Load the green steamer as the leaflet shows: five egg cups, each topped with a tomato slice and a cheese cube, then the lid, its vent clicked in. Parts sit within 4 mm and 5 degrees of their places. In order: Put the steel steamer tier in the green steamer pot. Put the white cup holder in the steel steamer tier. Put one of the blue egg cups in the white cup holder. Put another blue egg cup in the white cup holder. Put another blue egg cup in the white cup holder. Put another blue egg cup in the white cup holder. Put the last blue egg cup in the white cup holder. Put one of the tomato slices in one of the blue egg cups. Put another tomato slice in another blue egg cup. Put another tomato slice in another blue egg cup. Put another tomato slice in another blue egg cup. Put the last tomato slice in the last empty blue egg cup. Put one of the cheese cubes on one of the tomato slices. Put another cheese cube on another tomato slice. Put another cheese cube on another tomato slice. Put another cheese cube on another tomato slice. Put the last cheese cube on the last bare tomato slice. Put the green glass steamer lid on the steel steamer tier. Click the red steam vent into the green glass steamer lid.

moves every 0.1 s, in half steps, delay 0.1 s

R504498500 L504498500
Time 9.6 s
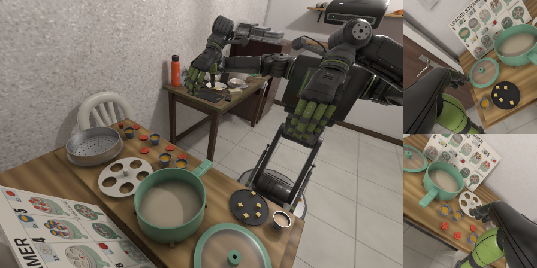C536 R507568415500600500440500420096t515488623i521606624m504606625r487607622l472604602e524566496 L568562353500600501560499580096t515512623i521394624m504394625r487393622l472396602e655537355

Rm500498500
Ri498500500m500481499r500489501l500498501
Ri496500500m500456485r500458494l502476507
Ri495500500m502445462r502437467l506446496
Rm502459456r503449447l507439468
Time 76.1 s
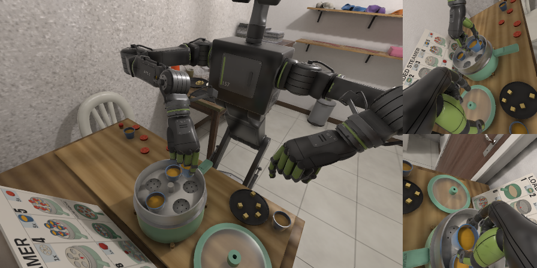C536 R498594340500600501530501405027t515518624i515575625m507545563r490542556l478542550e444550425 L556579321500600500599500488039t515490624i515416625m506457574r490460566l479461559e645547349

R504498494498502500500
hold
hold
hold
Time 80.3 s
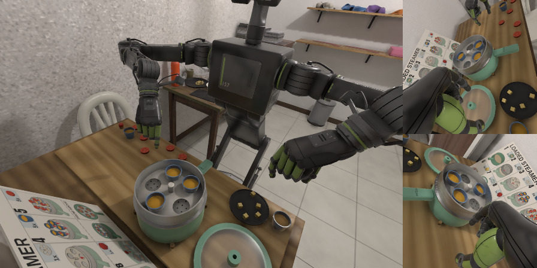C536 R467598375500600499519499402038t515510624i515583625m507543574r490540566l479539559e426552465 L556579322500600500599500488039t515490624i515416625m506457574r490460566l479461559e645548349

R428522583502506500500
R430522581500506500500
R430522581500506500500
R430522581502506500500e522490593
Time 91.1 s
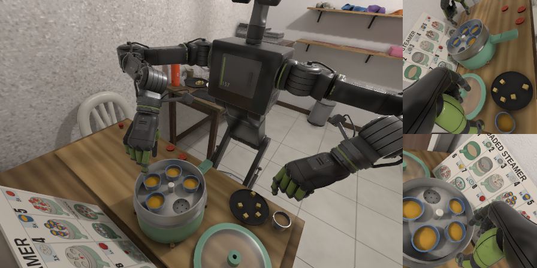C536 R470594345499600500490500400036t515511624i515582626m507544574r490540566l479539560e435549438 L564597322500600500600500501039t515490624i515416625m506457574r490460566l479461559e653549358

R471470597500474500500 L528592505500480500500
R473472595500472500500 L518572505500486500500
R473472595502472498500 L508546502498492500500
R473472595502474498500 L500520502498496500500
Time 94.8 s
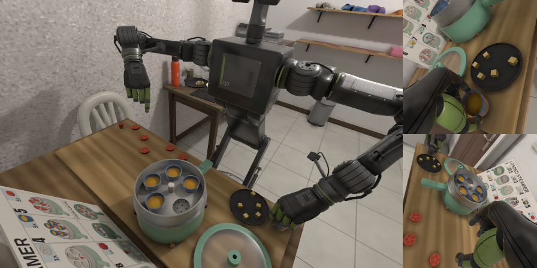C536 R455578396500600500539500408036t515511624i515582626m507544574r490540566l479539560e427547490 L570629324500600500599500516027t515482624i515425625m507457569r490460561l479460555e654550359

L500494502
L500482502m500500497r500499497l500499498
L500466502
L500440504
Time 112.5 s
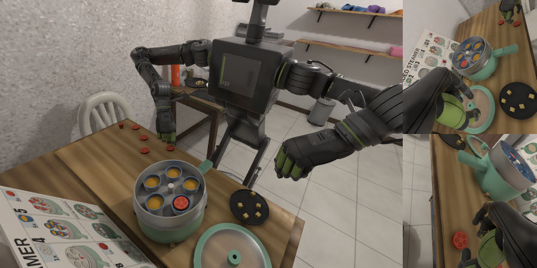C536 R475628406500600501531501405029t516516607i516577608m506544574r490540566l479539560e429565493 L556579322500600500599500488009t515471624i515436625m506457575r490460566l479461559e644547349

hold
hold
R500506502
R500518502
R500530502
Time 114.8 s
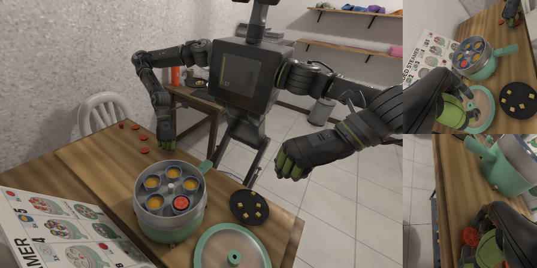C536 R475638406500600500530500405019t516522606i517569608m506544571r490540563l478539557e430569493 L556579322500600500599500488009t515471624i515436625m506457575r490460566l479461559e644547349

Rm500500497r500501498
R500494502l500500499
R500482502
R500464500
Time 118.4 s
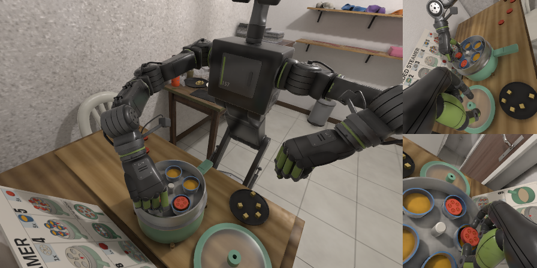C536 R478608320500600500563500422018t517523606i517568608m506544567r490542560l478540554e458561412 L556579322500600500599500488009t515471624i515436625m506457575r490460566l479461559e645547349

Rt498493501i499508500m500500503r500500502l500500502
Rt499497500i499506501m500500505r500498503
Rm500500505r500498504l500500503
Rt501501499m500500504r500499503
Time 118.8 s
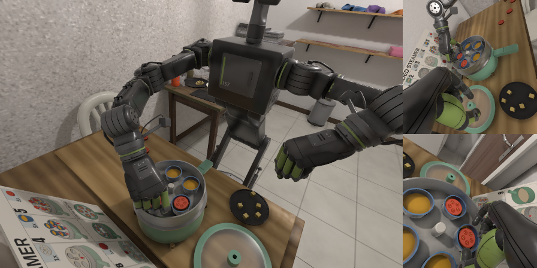C536 R478608320500600500563500422028t515517607i516576608m506544571r490540562l478540556e458561412 L556579322500600500599500488009t515471624i515436625m506457575r490460566l479461559e645547349

Rr500500502
Rr500500502l501500501
Rr500500502
hold
R500494504l500499501
R500480504
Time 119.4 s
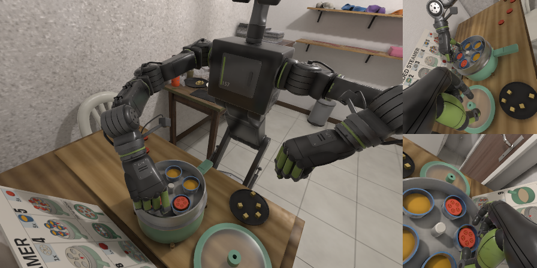C536 R478608320500600500563500422027t516518606i516576608m506544574r490540566l479540558e458561412 L556579322500600500599500488009t515471624i515436625m506457575r490460566l479461559e645547349

R498466510
R486464537500502500500e461484528
R475470569500504500500t500499500e429486563
R463482592500506500500e420498580
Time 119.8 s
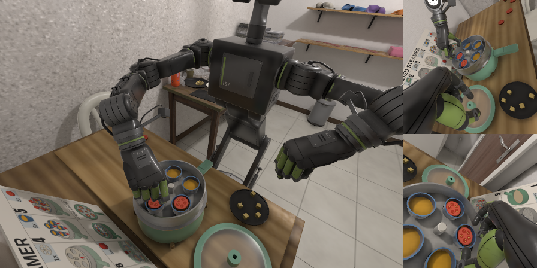C536 R476602325500600500562500422027t516518606i516576608m506544574r490540566l478539559e453558415 L556579322500600500599500488009t515471624i515436625m506457575r490460566l479461559e645547349

R461494604500506500500e426508589
R463498604500504498500e435506593
R463500602502504498500i500501499
R463500602502506500500
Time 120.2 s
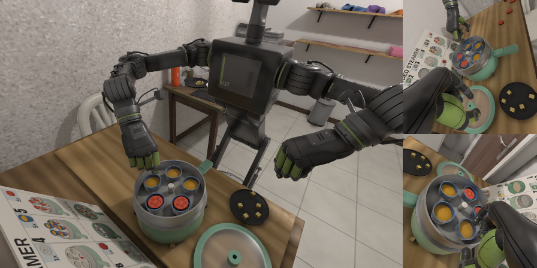C536 R468600347500600500559500419028t516517606i516576608m506544574r490540566l478539559e436558436 L555579322500600500599500488009t515471624i515436625m506457575r490460566l479461559e644547349

R461502602500506500500i500501500
R461512602500506498500
R461526600502506498500
R463540594502506500500e487506595
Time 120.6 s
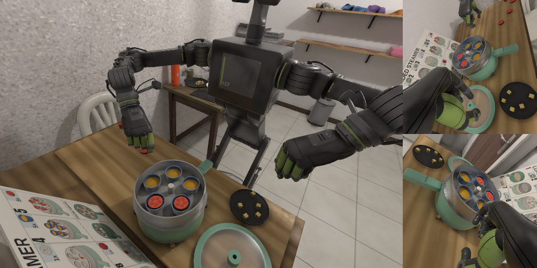C536 R460602369500600499555499416028t516517606i516577608m506544574r490540566l478539559e428560459 L556579322500600500599500488009t515471624i515436625m506457575r490460566l479461559e645548349

R466548590
R468554589500504500500
R470558585500506500500
R470562579502506500500
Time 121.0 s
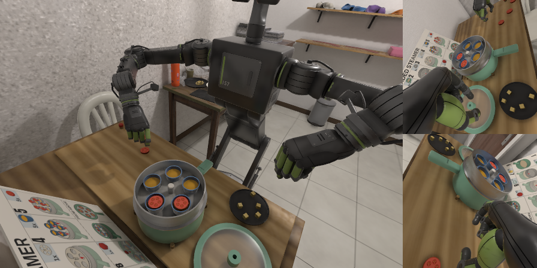C536 R452614388500600499551500414028t516517606i516578608m506544574r490540566l478539559e427561480 L556579322500600500599500488009t515471624i515436625m506457575r490460566l479461559e645547349

R475562565502506498500
R486554537500504500500
R495540514500502500500
R500520502
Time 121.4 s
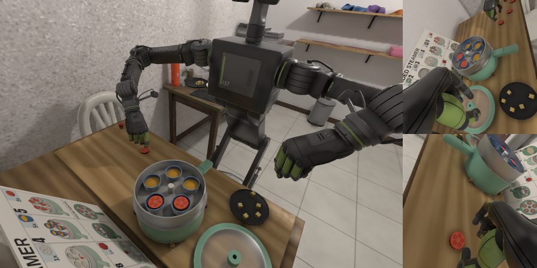C536 R448626400500600500548500413028t516517606i516577608m506544574r490540566l478539559e429563493 L556579322500600500599500488009t515471624i515436625m506457575r490460566l479461559e644547349

hold
hold
hold
R502508502
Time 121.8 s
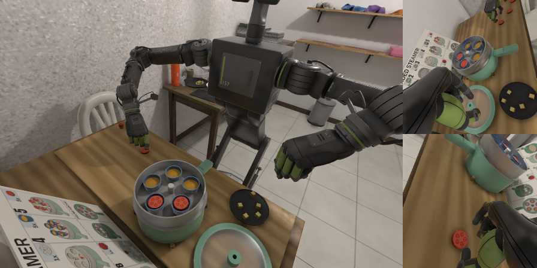C536 R448628399500600500548500412028t516517606i516577608m506544574r490540566l478539559e429564493 L556579322500600500599500488009t515471624i515436625m506457575r490460566l479461559e644547349

R502520502
R502532500
R502536500
R502532502
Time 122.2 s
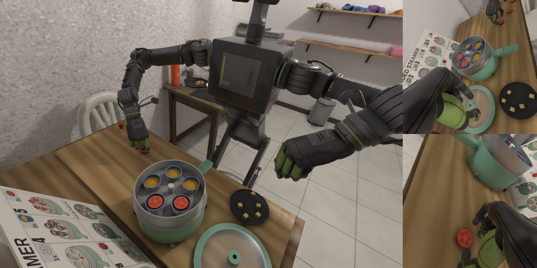C536 R448634399500600500548500412028t516517606i516577608m506544574r490540566l478539559e429566492 L556579322500600500599500488009t515471624i515436625m506457575r490460566l479461559e644547349

R502522502
R502510502
R500502502
hold
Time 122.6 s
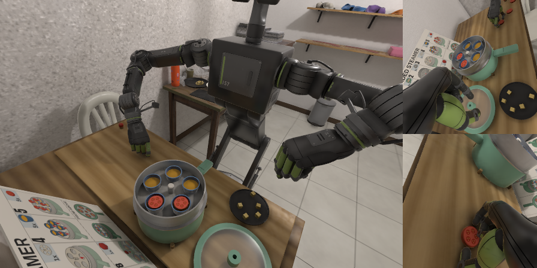C536 R449638399500600500548500412028t516517606i516577608m506544574r490540566l478539559e430568491 L556579322500600500599500488009t515471624i515436625m506457575r490460566l479461559e644547349

Rt500505500i500495500
hold
Ri500495500
Ri501495500
Rt501501500i501495500
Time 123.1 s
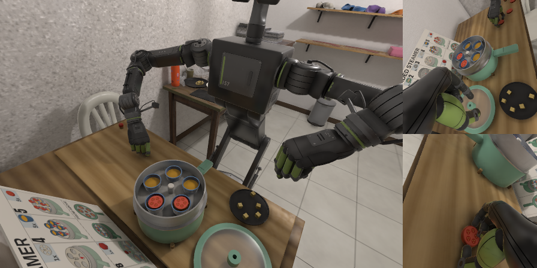C536 R448638399500600500548500412021t516522606i517573608m506544574r490540566l478539559e430568491 L556579322500600500599500488009t515471624i515436625m506457575r490460566l479461559e644547349

Rt500497500i500499500
Rt500500499i500499499m500500499r500501498l501500499
Rm500500497r500500497l501500497
Rt500503499i500497499r500500497
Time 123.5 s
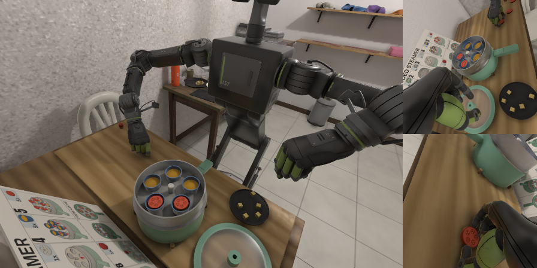C536 R448638399500600500548500412021t516520606i517570607m506544573r490540565l479539559e430568491 L556579322500600500599500488009t515471624i515436625m506457575r490460566l479461559e644547349

Rm500500497r500500497
Rt500502500m500500497r500500497l500501498
Rt500502500i500497499m500500497r500501498
Rm500500497r500501498
R500490502i500496499l500501499
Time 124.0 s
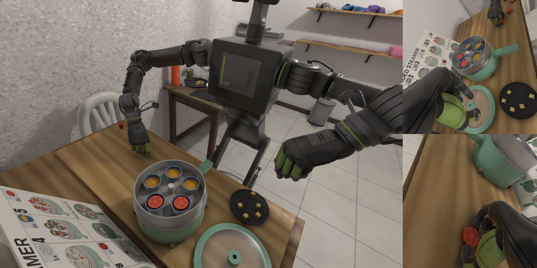C536 R448638399500600500548500412019t517522606i517569607m506544569r490540561l479540555e430568491 L556579322500600500599500488009t515471624i515436625m506457575r490460566l479461559e644547349

R502476502
R504452498e496480506
R508426492500502500500e494472504
R523416477500504500500e493478488
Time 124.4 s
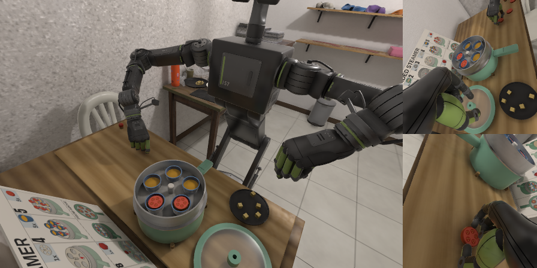C536 R449633399500600500548500412018t517523606i517568607m506544567r490541560l479541554e429566492 L556579322500600500599500488009t515471624i515436625m506457575r490460566l479461559e644547349

R540424456500506500500e490486459
R553436438500508500500
R557440433500508500500
R557442435500508500500t500503499
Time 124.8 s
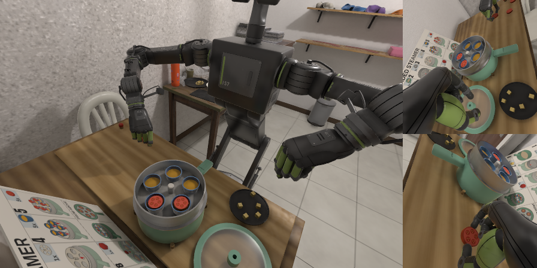C536 R456616390500600500544500410018t517523606i517568607m506544567r490541560l479541554e427562484 L556579322500600500599500488009t515471624i515436625m506457575r490460566l479461559e644547349

R557442435498508500500
R561448431498510500500
R564460429500510500500e513488403
R564476425500510500500e521486399
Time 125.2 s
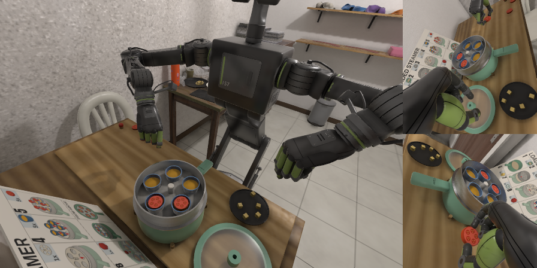C536 R469604374500600500538500407017t517524606i517568607m506544567r490541560l479541554e427561465 L556579322500600500599500488009t515471624i515436625m506457575r490460566l479461559e644547349

R566490421498512500500
R568500421498512500500
R566500423498512500500
R564502425498512500500
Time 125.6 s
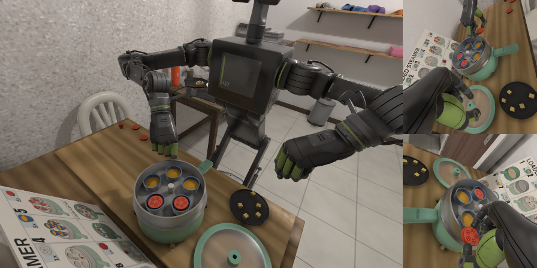C536 R484602356500600500530500405016t517524606i517568607m506544567r490541560l479541554e433560443 L556579322500600500599500488009t515471624i515436625m506457575r490460566l479461559e644547349

R564502427498512500500
R555502439498510500500
R536502458498506500500
R519500477e523494473
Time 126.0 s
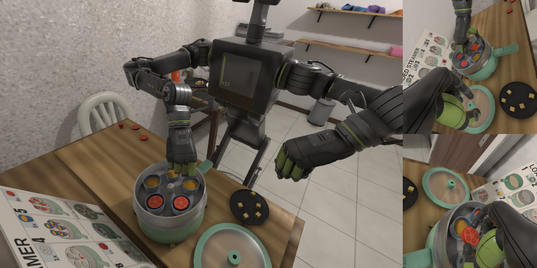C536 R498602340500600500521500402016t517524606i517568607m506544567r490541560l479541554e445561425 L556579322500600500599500488009t515471624i515436625m506457575r490460566l479461559e644547349

hold
hold
R498500504
hold
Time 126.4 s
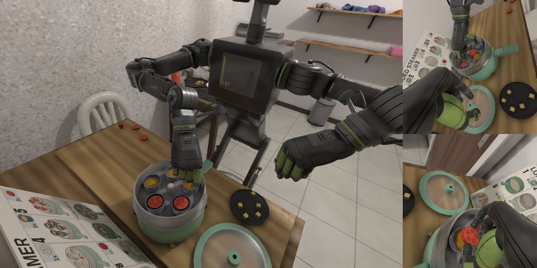C536 R500603336500600499520499402016t517524606i517568607m506544567r490541560l479541554e447560421 L556579322500600500599500488009t515471624i515436625m506457575r490460566l479461559e644547349

hold
R500508502502504500500
R498520502
R498522502
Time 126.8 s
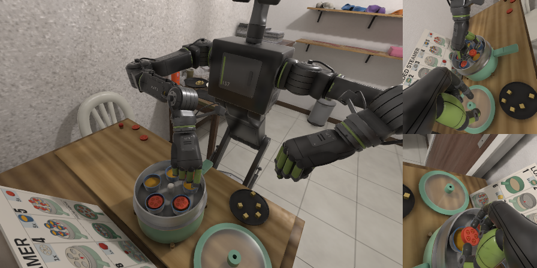C536 R500604336500600500519500402016t517524606i517568607m506544567r490541560l479541554e448560421 L556579322500600500599500488009t515471624i515436625m506457575r490460566l479461559e644547349

R498518502500502500500t500501500i500497500
Rt500501500i500499500
Rt500499500i500501500
Rt500496499i500503499
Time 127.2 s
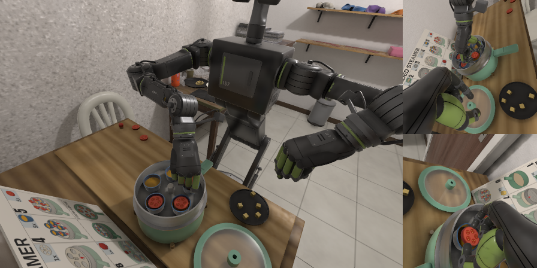C536 R500608336500600501518501402016t517524607i517568608m506544567r490541560l479541554e448563421 L556579322500600500599500488009t515471624i515436625m506457575r490460566l479461559e644547349

R500498504t499494500i499505499
Rt499494500i499507500m500500503r500500502l500499502
Ri499505500m500500505r500500503l500498503
R500498502t500499500m500500506r500500503l500499504
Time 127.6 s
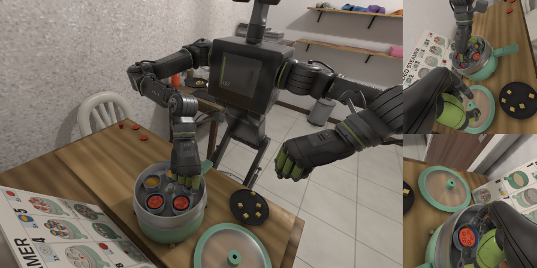C536 R500608336500600500518500402024t516519606i517574607m506544568r490541560l478541555e448563421 L556579322500600500599500488009t515471624i515436625m506457575r490460566l479461559e644547349

Rl501499503
Rr500500502
Rm500500501l500500501
Rr500500502l500500501
hold
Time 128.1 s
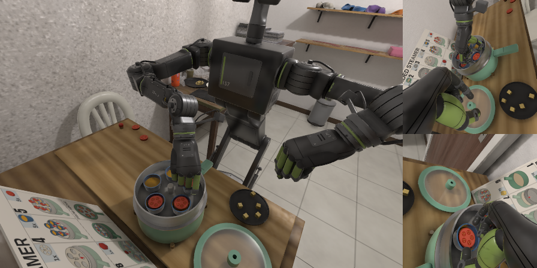C536 R500608336500600500518500402027t516518606i516576607m506544574r490541565l479539559e448563421 L556579322500600500599500488009t515471624i515436625m506457575r490460566l479461559e644547349

R500496504r500499501
R500482504
R496468506
R481464529500498502500
R463468554t500499500
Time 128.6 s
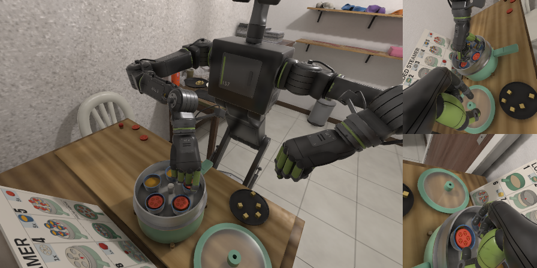C536 R499604337500600500518500402027t516518606i516576607m506544574r490540566l479539560e448561421 L556579322500600500599500488009t515471624i515436625m506457575r490460566l479461559e644547349

R450478574500498500500
R444490583500496498500i500501500e446492575
R444500587
R444500585502496500500
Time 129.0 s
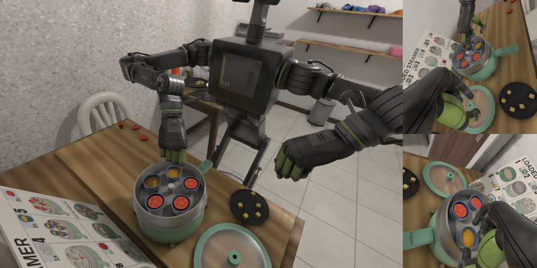C536 R488600353500600500520500402028t516517606i516577607m506544574r490540566l479539560e437559435 L556579322500600500599500488009t515471624i515436625m506457575r490460566l479461559e644547349

R442500585502496500500
R442502585500496500500
R444510585500496500500
R444518583502496500500
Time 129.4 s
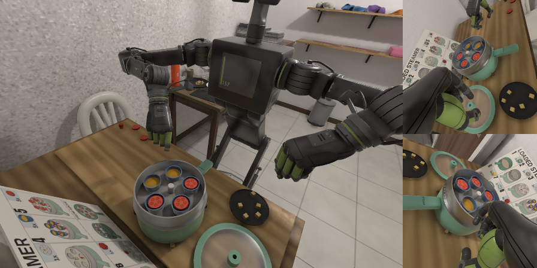C536 R475601372499600499523499403028t516517606i516577607m506544574r490540566l479539560e428559457 L556579322500600500599500488009t515471624i515436625m506457575r490460566l479461559e645547349

R444524581502496500500
R446530581500496500500
R446532581500496500500
R446532579
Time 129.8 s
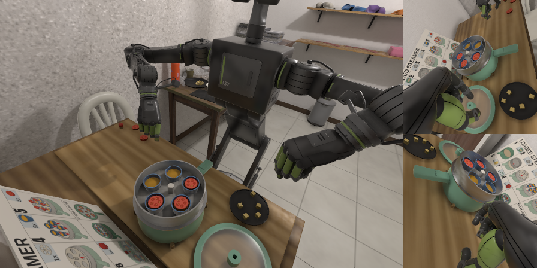C536 R463607390499600500526500403028t516517606i516577607m506544574r490540566l479539560e426560480 L556579322500600500599500488009t515471624i515436625m506457575r490460566l479461559e645547349

R446534577502496498500
R446534577
R446534579500496500500
R448536578
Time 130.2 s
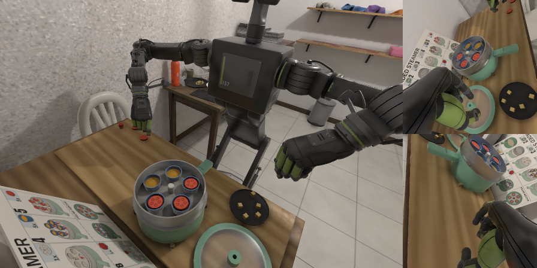C536 R451615407500600500528500404028t516517606i516577607m506544574r490540566l479539560e431557502 L556579322500600500599500488009t515471624i515436625m506457575r490460566l479461559e644547349

R453542570500496500500
R461548558
R476544535
R491534512500498502500
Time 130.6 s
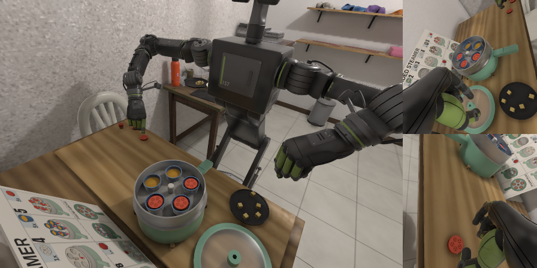C536 R442625421500600500530500405028t516517606i516577607m506544574r490540566l479539560e436554515 L556579322500600500599500488009t515471624i515436625m506457575r490460566l479461559e644547349

R500518500
hold
hold
hold
hold
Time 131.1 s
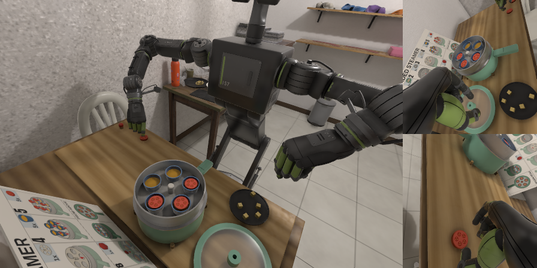C536 R441628422499600500531500405028t516517606i516577607m506544574r490540566l479539560e436554515 L556579322500600500599500488009t515471624i515436625m506457575r490460566l479461559e644547349

hold
R502498500
hold
hold
R500498500
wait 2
R502508502
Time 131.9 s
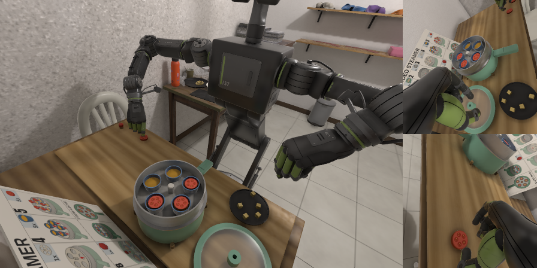C536 R441628421499600500531500405028t516517606i516577607m506544574r490540566l479539560e436554514 L556579322500600500599500488009t515471624i515436625m506457575r490460566l479461559e644547349

R502520502500500498500
R502530502
R502536502
R502532502
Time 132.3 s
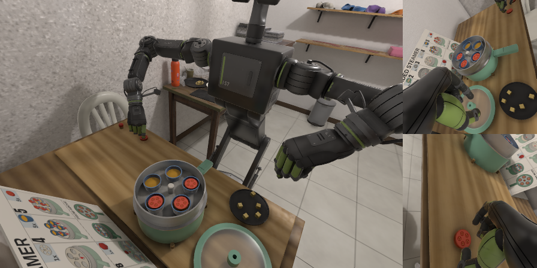C536 R442633421500600500531500405028t516517606i516577607m506544574r490540566l479539560e436556513 L556579322500600500599500488009t515471624i515436625m506457575r490460566l479461559e644547349

R502522502
R500510502
hold
hold
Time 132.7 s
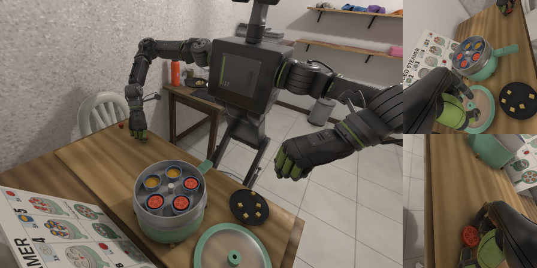C536 R442638422500600500531500405028t516517606i516577607m506544574r490540566l479539560e435557512 L555579322500600500599500488009t515471624i515436625m506457575r490460566l479461559e644547349

R502498500t501505500i501495501
hold
Ri500495500
Rt500502500i500495500
Ri500495500
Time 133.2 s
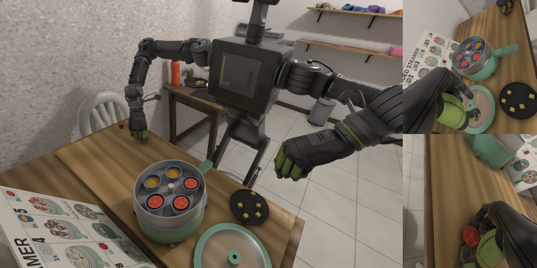C536 R442638421500600500531500405021t517522606i517572608m506544574r490540566l479539560e435558512 L556579322500600500599500488009t515471624i515436625m506457575r490460566l479461559e644547349

Rt499497500i500499500
Rt500500499i500499498m500500498r500501498l500500498
Ri500499499m500500497r500500497
Rt501504499i501497499m500500497l501500497
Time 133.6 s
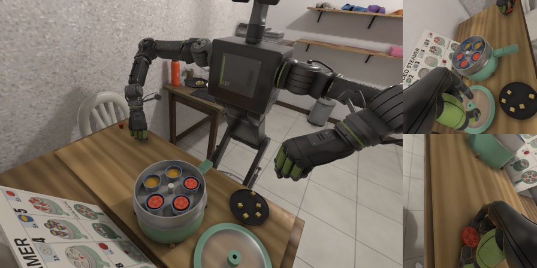C536 R442638421500600500531500405021t516520606i517570608m506544573r490540565l479539559e435558512 L556579322500600500599500488009t515471624i515436625m506457575r490460566l479461559e644547349

Rt500503500m500500497r500500497
Rm500500497l501501498
Ri500497500m500500497r499501498l500501498
Ri500496499r499501498
